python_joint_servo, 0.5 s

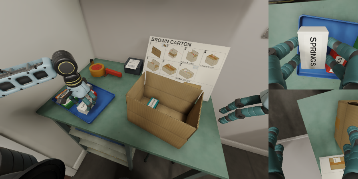R joints 93 62 -61 124 110 -115 -10, 353 -229 239, 0 0 -100, 23 97 0, 112, tips 18 -66 131, 19 66 131, -19 66 131, -19 -66 131. L joints 94 89 -91 128 92 -92 -55, 359 343 93, 0 0 -100, 7 100 0, 40, tips 19 28 130, 19 -29 131, -19 -28 131, -19 28 131. Torso joints 661. Base. Head 18 46. Camera 129 26 513, 66 22 -71, 31 -95 0
right.servo_j([1.630, 1.086, -1.065, 2.159, 1.926, -2.012, -0.182])
right.gripper.move(0.112)
right.move_thumb(0.018, -0.066, 0.131)
right.move_index(0.019, 0.066, 0.131)
right.move_middle(-0.019, 0.066, 0.131)
right.move_ring(-0.019, -0.066, 0.131)
left.servo_j([1.645, 1.561, -1.594, 2.232, 1.601, -1.606, -0.967])
left.gripper.move(0.040)
left.move_thumb(0.019, 0.028, 0.130)
left.move_index(0.019, -0.029, 0.131)
left.move_middle(-0.019, -0.028, 0.131)
left.move_ring(-0.019, 0.028, 0.131)
torso.move(0.661)
base.move(0.000, 0.000, 0.000)
head.move(0.317, 0.795)

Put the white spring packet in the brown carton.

right.servo_j([1.629, 1.087, -1.065, 2.160, 1.925, -2.011, -0.182])
left.servo_j([1.898, 1.102, -1.471, 2.063, 1.889, -1.842, -0.740])
left.gripper.move(0.025)
left.move_thumb(0.019, 0.018, 0.128)
left.move_index(0.019, -0.012, 0.126)
left.move_middle(-0.019, -0.012, 0.126)
left.move_ring(-0.019, 0.012, 0.126)
